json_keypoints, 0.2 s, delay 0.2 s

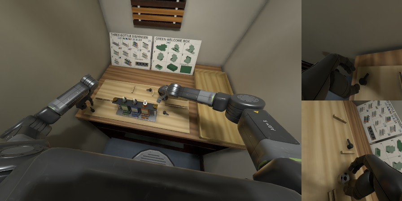R 552 -19 54, 15 -17 -97, 74 67 0, 41, tips 15 19 125, 24 75 125, 6 75 125, -10 40 66, -21 39 60. L 368 502 90, 0 0 -100, 50 -87 0, 36, tips 16 -22 124, 24 -73 126, 7 -72 126, -10 -41 66, -22 -39 59. Base. Camera 65 13 690, 56 8 -82, 15 -99 0
{"right": {"points": [534.1, 1.5, 171.2, 529.4, -39.3, 54.4, 574.8, 1.5, 54.3], "thumb": [14.9, 18.7, 124.6], "index": [23.7, 74.7, 125.0], "middle": [6.3, 74.6, 125.2], "ring": [-10.1, 40.4, 66.0], "little": [-21.5, 39.5, 60.0]}, "left": {"points": [368.0, 502.4, 210.3, 381.5, 478.0, 90.3, 353.9, 526.4, 90.3], "thumb": [15.6, -21.5, 124.3], "index": [23.9, -72.5, 125.6], "middle": [6.5, -72.0, 125.6], "ring": [-9.5, -40.8, 66.2], "little": [-21.5, -39.3, 59.2]}, "base": [0.0, 0.0, 0.000]}

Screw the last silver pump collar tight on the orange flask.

{"right": {"points": [534.2, 1.4, 149.0, 529.9, -38.1, 31.9, 574.2, 1.7, 32.0], "thumb": [15.0, 20.7, 124.6], "index": [23.6, 73.8, 125.0], "middle": [6.3, 73.2, 125.2], "ring": [-10.1, 40.1, 66.5], "little": [-21.2, 39.5, 60.1]}, "left": {"points": [368.1, 502.4, 210.2, 381.6, 478.0, 90.2, 354.0, 526.3, 90.2], "thumb": [15.4, -21.3, 124.3], "index": [24.2, -72.4, 125.6], "ring": [-9.5, -40.8, 66.4], "little": [-21.4, -39.3, 59.2]}, "base": [0.0, -0.1, 0.000]}
